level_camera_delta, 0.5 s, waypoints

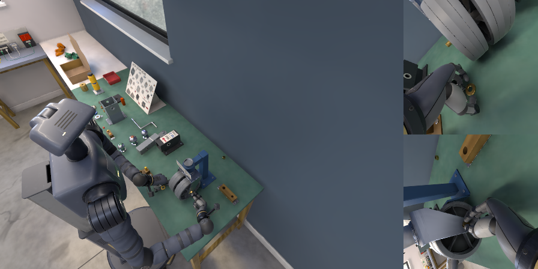R -67 1097 490, -65 0 76, 44 82 37, 2, tips 15 38 125, 24 55 126, 6 56 125, -10 40 66, -22 39 59. L -264 1182 575, 0 100 0, -83 0 -56, 24, tips 16 -20 106, 17 -74 107, 6 -43 74, -10 -40 66, -22 -39 60. Base. Camera 1178, -1 76 65, 100 2 0

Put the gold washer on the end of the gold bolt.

R499500501501501500501t500500500i499500500m500502501r500500500l501500500 L500501500500500500490t501494500i500508500m500500501r500500500l500500500 B500500500
